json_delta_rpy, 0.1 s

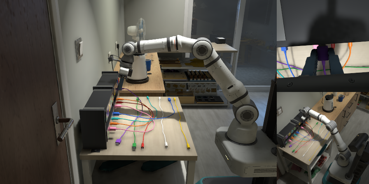R 715 -146 154, 26 2 -97, -4 -100 -3, 20. Base. Camera 637 1154 624, -2 -93 -36, -100 2 -1

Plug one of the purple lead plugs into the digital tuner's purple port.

{"arm": {"position": {"x": 2.3, "y": 0.2, "z": -0.1}, "grip": 0.00}}
